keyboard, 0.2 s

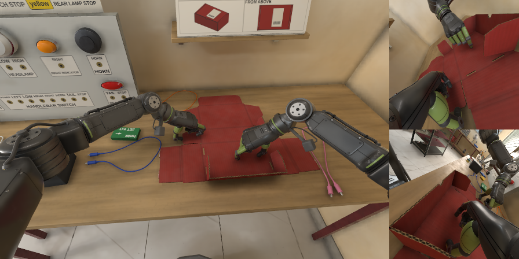R 191 532 360, -3 100 2, -99 -3 -13, 39, tips 12 11 118, 15 87 121, 6 44 74, -10 40 66, -21 40 60. L -17 541 452, 11 99 3, -97 11 -22, 33, tips 16 -14 109, 16 -79 108, 6 -43 74, -10 -41 66, -21 -39 60. Base. Camera 545, 0 74 68, 100 0 0

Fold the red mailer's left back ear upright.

R> r1 z6 thumb -1 1 0 L> d3 r6 x3 thumb -1 -1 -2
